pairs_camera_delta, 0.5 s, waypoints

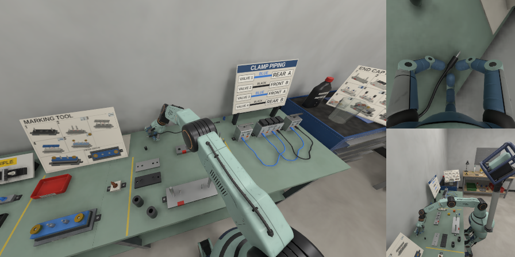R -281 48 889, -56 58 59, -43 -81 39, 23, tips 0 -20 132, 17 9 131, -17 9 132. Base. Head -15 45. Camera 673, 0 -71 -71

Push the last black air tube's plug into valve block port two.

position x=+0 y=+3 z=+3 rotation rx=+0.0 ry=+0.0 rz=+0.1 grip=-8 thumb thumb_x=+0 thumb_y=+5 thumb_z=+1 index index_x=-3 index_y=-1 index_z=+1 middle middle_x=+3 middle_y=-2 middle_z=+1 | base forward=+0 left=+1 turn_left=+0.0
